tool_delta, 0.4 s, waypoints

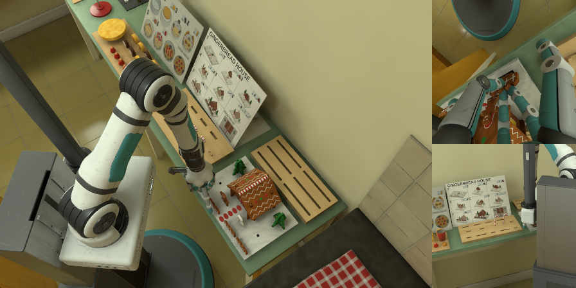R -122 1306 573, 8 99 -12, 84 0 54, 4, tips 0 -12 146, 89 -29 145, 6 6 148, -6 7 148, -100 -33 140. Base. Camera 1370, -5 86 50, 100 6 0

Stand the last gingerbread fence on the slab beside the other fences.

R500501502501500501496t500509495i500500500m491490493r508490493l500500500 B500500500
